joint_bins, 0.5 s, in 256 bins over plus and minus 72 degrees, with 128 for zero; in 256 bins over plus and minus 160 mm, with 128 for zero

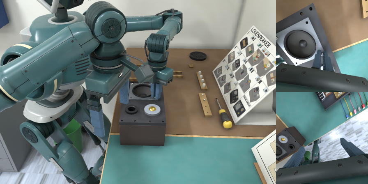R joints 125 62 -91 103 -66 115 -134, 381 -313 309, 0 0 -100, 0 -100 0, 110. L joints 95 23 -86 111 -84 93 162, 375 33 130, 1 0 -100, 96 -28 1, 8. Torso joints 316. Base. Camera 591 -676 656, -31 76 -57, 93 38 0

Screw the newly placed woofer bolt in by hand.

128 128 128 128 128 128 128 255 125 128 131 128 126 131 26 0 128 128 128 128
